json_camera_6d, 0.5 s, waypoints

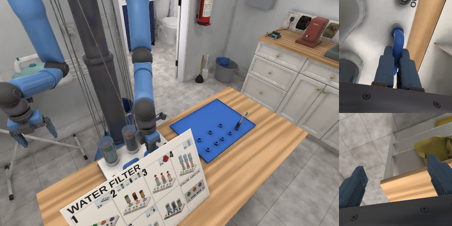R -515 102 711, -2 72 69, 88 -32 35, 94. L -79 157 769, 4 76 64, 62 48 -62, 12. Base. Camera 727, 2 -72 -70
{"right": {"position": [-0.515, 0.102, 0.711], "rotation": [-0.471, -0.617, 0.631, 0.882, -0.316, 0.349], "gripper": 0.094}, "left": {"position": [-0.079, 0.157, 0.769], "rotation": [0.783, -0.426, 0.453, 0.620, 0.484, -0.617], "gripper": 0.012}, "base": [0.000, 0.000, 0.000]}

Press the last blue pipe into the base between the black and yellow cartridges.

{"right": {"position": [-0.513, 0.105, 0.710], "rotation": [-0.471, -0.620, 0.628, 0.882, -0.316, 0.349], "gripper": 0.094}, "left": {"position": [-0.078, 0.174, 0.786], "rotation": [0.783, -0.420, 0.459, 0.621, 0.493, -0.609], "gripper": 0.000}, "base": [0.000, 0.000, 0.000]}
